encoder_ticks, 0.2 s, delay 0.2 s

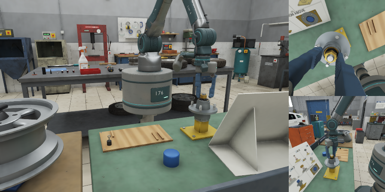R joints 5 32 116 1 32 -128, 513 -44 186, 0 1 -100, -85 -53 0, 38. Torso joints 262. Base. Camera 1096 -707 418, -82 51 -27, 53 85 0
2110,2411,3367,2056,2412,592,38,262,0,0,2048

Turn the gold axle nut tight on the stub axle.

2106,2414,3361,2046,2415,524,38,262,0,0,2048
